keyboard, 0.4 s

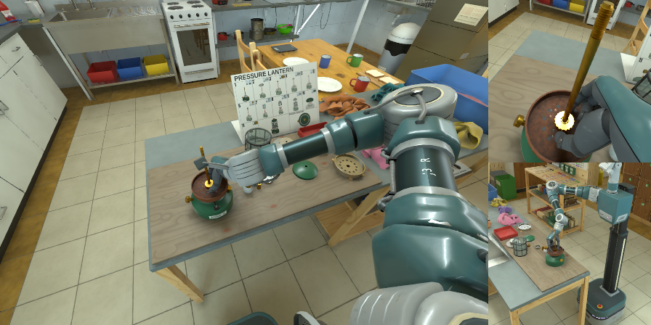R -107 506 368, -41 91 -9, -22 0 98, 22, tips 15 21 124, 15 72 125, 6 44 74, -10 41 65, -21 40 59. Base. Head -20 48. Camera 627, 0 74 67, 100 0 0

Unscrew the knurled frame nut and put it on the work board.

> s3 e46 x1 ring 0 -1 1
